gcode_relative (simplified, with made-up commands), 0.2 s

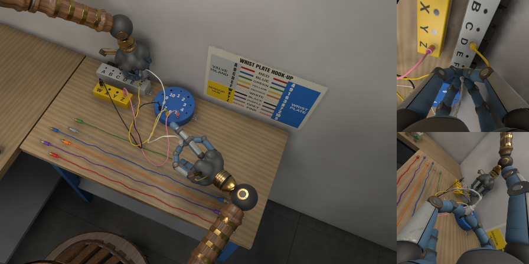R 595 -81 191, 13 98 -18, 99 -13 0, 6, tips 0 -6 161, 116 0 177, 0 20 161, -116 0 177. L 785 265 98, 11 -7 -99, 23 97 -4, 8, tips 0 13 179, 14 0 179, -1 -14 179, -14 0 178. Base. Camera 214 -379 1243, 39 23 -89, 59 -81 5

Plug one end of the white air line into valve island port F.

T1 G91 G1 X0.0 Y0.0 Z0.0 A0.0 B0.0 C0.0 S0.0
T2 G91 G1 X-0.8 Y1.3 Z-9.1 A0.7 B0.0 C-1.4 S0.0
